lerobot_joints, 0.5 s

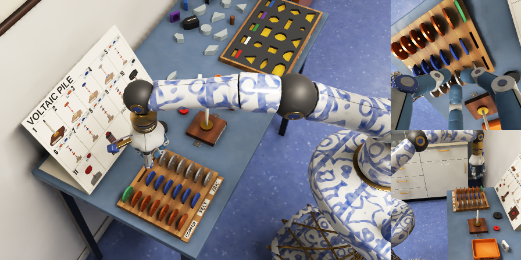R joints -53 57 -18 46 15 78 82, 496 446 172, 0 -1 -100, 74 -67 1, 14, tips 0 -16 147, 13 8 146, -13 7 146. Torso joints 570. Base. Camera -32 785 1171, 42 -40 -82, -69 -72 0
{"j1.pos": -52.6, "j2.pos": 57.2, "j3.pos": -17.6, "j4.pos": 46.4, "j5.pos": 14.7, "j6.pos": 78.2, "j7.pos": 82.1, "grip.pos": 10, "thumb_x.pos": 0.0, "thumb_y.pos": -15.7, "thumb_z.pos": 146.6, "index_x.pos": 12.9, "index_y.pos": 7.7, "index_z.pos": 146.2, "middle_x.pos": -12.9, "middle_y.pos": 7.5, "middle_z.pos": 146.2, "t1.pos": 570.1, "forward.pos": 0.0, "left.pos": 0.0, "turn_left.pos": 0.0}

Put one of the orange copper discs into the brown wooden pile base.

{"j1.pos": -52.6, "j2.pos": 56.9, "j3.pos": -17.6, "j4.pos": 46.7, "j5.pos": 14.7, "j6.pos": 78.0, "j7.pos": 82.0, "grip.pos": 11, "thumb_x.pos": 0.0, "thumb_y.pos": -16.0, "thumb_z.pos": 146.7, "index_x.pos": 13.2, "index_y.pos": 8.0, "index_z.pos": 146.4, "middle_x.pos": -13.2, "middle_y.pos": 7.7, "middle_z.pos": 146.4, "t1.pos": 570.1, "forward.pos": 0.0, "left.pos": 59.3, "turn_left.pos": 0.0}
